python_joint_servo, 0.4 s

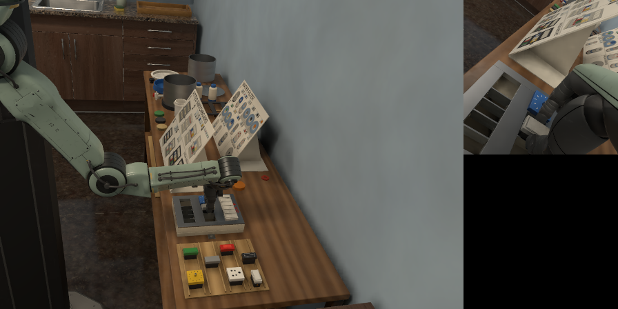R joints -68 28 69 38 -94 -84, 166 563 68, -2 1 -100, -91 41 2, 6, tips 21 39 148, 22 75 150, 8 54 76, -13 51 67. Torso joints 658. Base. Camera 1085 -116 927, -67 55 -49, 58 81 12
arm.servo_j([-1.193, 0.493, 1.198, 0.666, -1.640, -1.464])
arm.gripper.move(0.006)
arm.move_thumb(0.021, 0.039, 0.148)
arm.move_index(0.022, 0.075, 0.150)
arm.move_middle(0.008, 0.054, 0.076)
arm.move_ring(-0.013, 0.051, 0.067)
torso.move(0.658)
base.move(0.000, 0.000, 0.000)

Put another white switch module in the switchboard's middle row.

arm.servo_j([-1.194, 0.491, 1.172, 0.665, -1.615, -1.482])
arm.gripper.move(0.000)
arm.move_thumb(0.024, 0.055, 0.143)
arm.move_index(0.024, 0.058, 0.144)
arm.move_middle(0.008, 0.053, 0.076)
arm.move_ring(-0.013, 0.051, 0.068)
